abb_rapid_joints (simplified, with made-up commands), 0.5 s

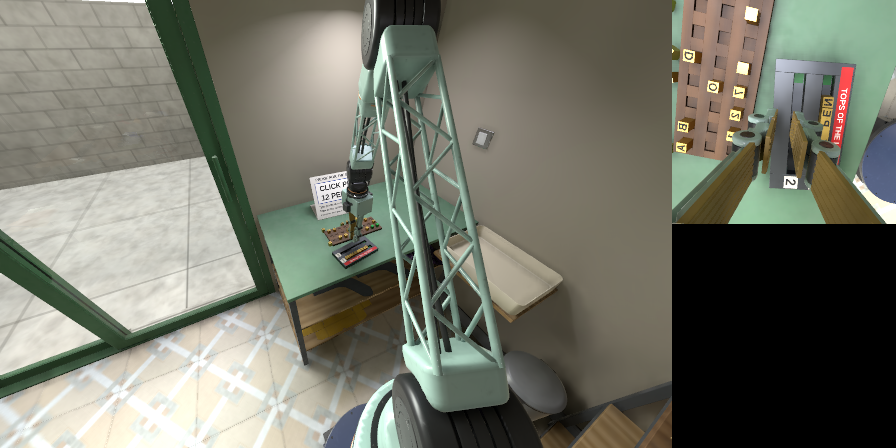R joints 21 46 109 -1 26 -114, 717 -271 71, -1 0 -100, -100 -6 1, 19. Torso joints 144. Base. Camera 56 171 804, 68 -35 -64, -46 -89 0
MoveAbsJ [21.4,45.7,108.5,-0.6,26.2,-114.3], v10, fine, tool0;
g_MoveTo 18.9;
Set_torso [144.2];
Set_base [0.0,0.0,0.0];

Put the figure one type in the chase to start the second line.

MoveAbsJ [16.3,48.5,102.3,-0.2,29.2,-105.4], v200, fine, tool0;
Set_base [-0.1,0.0,0.0];
